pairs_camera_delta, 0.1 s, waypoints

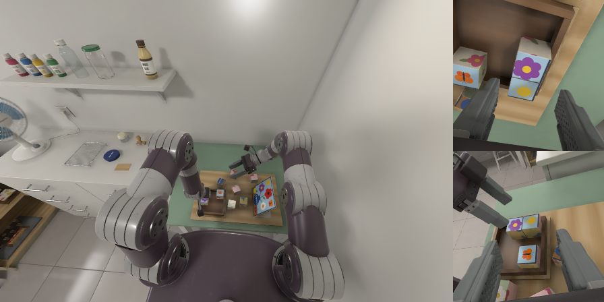R 32 109 806, -86 46 23, -11 -61 79, 60. L -126 235 805, 1 36 93, -100 0 1, 61. Base. Camera 874, 0 -66 -76

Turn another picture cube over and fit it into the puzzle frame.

R: position x=-8 y=-1 z=-2 rotation rx=-3.5 ry=+15.7 rz=+1.3 grip=-3 | L: position x=+12 y=-28 z=-34 rotation rx=-1.9 ry=-8.0 rz=-14.1 grip=+5 | base forward=+1 left=-1 turn_left=+0.1
